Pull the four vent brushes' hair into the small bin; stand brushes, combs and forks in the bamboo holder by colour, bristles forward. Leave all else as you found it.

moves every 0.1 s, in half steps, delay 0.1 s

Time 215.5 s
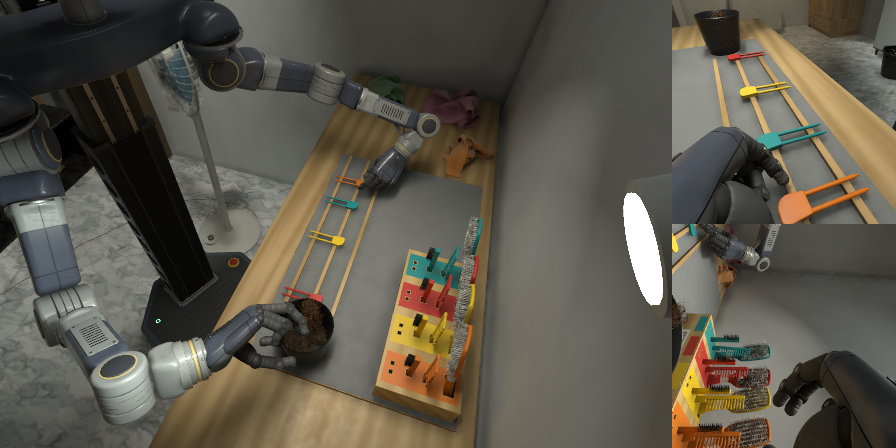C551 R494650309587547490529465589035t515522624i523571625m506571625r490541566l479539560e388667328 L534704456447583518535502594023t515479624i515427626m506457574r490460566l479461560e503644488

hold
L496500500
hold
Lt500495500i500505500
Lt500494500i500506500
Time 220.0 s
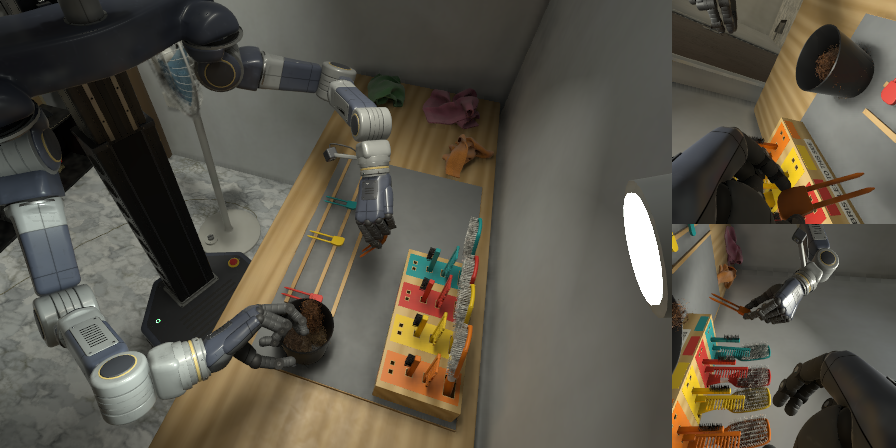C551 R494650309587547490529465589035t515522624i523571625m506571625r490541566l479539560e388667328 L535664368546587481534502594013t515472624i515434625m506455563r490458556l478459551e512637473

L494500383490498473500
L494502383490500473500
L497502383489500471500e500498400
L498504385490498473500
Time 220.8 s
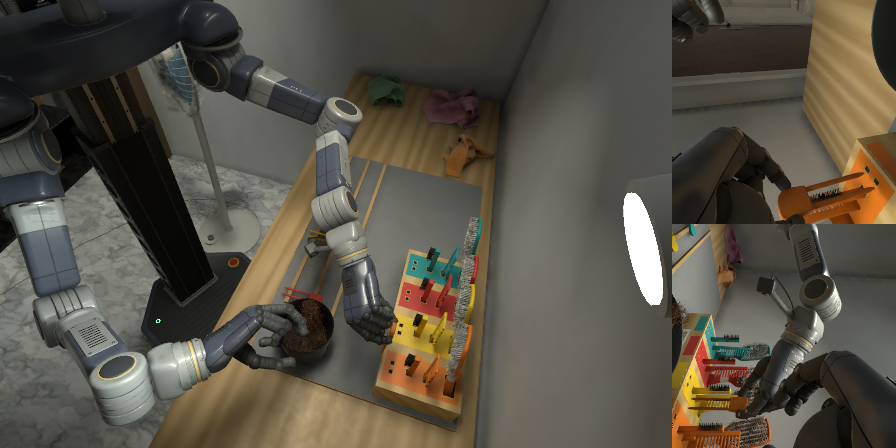C551 R494650308588547490529465589035t515522624i523571625m506571625r490541566l479539560e388667328 L535664317575560471534503594013t515472624i515434625m506455563r490458556l478459551e509639433

L515526498498500494500
hold
L502502503
hold
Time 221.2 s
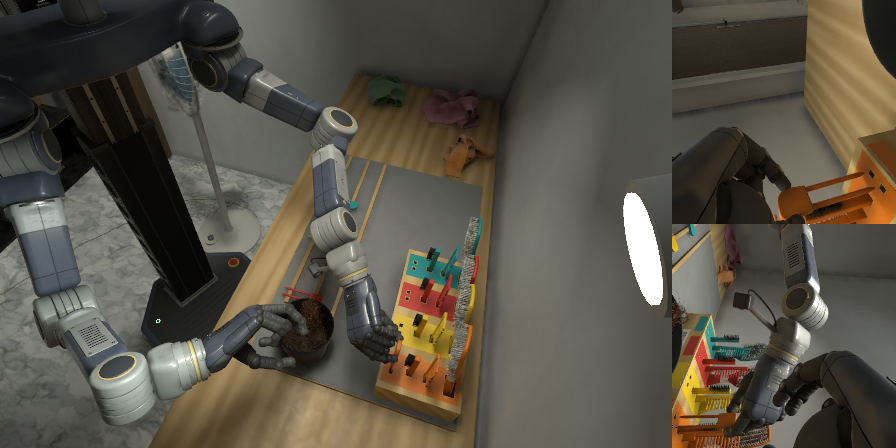C551 R494650309588547490529465589035t515522624i523571625m506571625r490541566l479539560e388667328 L538668316577557470534503594013t515472624i515434625m506455563r490458556l478459551e508640433

hold
L502502503500498500500
L503506505
L502510503500498500500
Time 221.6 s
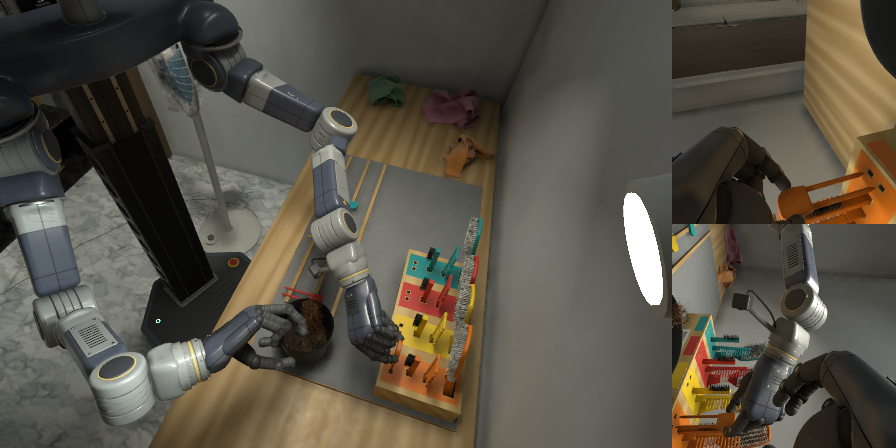C551 R494650309588547490529465589035t515522624i523571625m506571625r490541566l479539560e388667328 L538669316577557471533503594013t515472624i515434625m506455563r490458556l478459551e508641433

L499510503
L498508501
L499508503
L499510503
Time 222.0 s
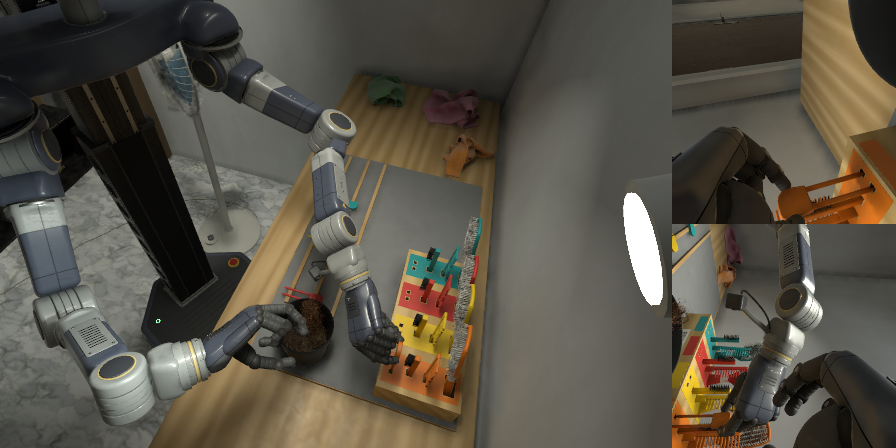C551 R494650309588547490529465589035t515522624i523571625m506571625r490541566l479539560e388667328 L538671316577557472533503595013t515472624i515434625m506455563r490458556l478459551e507642433

L499510503
L497510502
L497510502
L498510501
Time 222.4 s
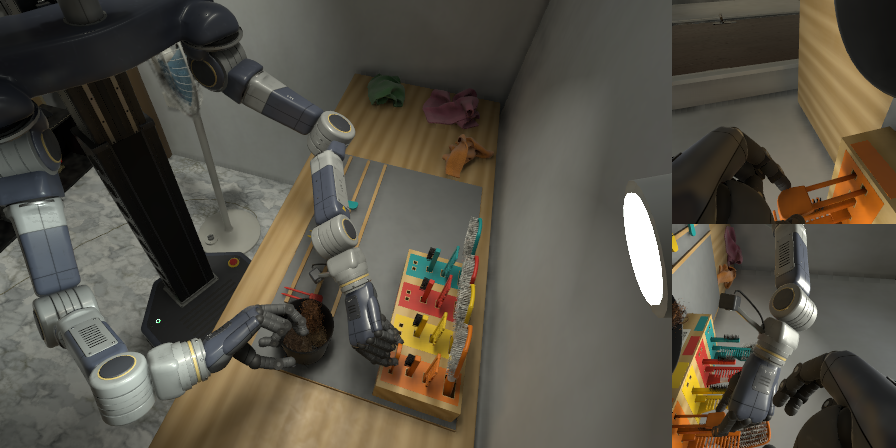C551 R494650309588547490529465589035t515522624i523571625m506571625r490541566l479539560e388667328 L538674316577557472533503594013t515472624i515434625m506455563r490458556l478459551e506644433

L499508503
L499508503
L499510503
L498510501
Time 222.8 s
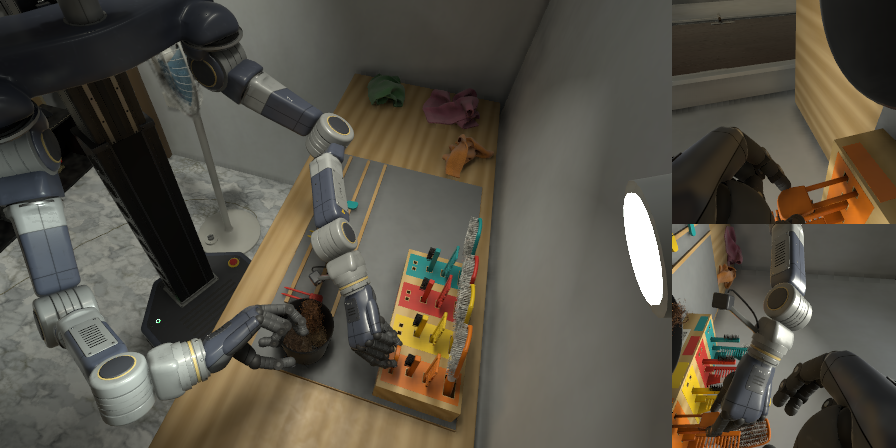C551 R494650309588547490529465589035t515522624i523571625m506571625r490541566l479539560e388667328 L538676316577557472533503595013t515472624i515434625m506455563r490458556l478459551e506645433

L498510501
L498510501
L497508502
L498508504
